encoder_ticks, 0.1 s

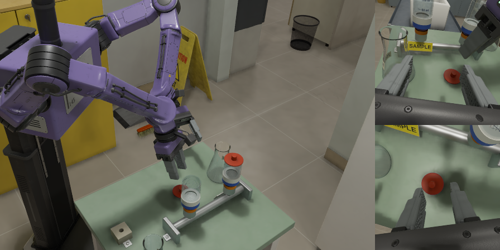R joints 142 18 32 112 101 50 61, 514 -139 114, 29 -6 -96, -17 -99 1, 41. L joints 121 29 37 125 -39 45 129, 506 -10 129, 64 -70 -30, -74 -67 1, 76. Torso joints 754. Base. Camera 744 -953 955, -19 76 -62, 96 28 4
3660,2248,2410,3317,3194,2619,2746,41,3422,2377,2473,3470,1608,2557,3513,76,754,0,0,2048

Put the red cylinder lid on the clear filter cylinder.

3645,2280,2390,3384,3107,2490,2673,41,3436,2412,2452,3486,1581,2540,3526,76,753,0,0,2048
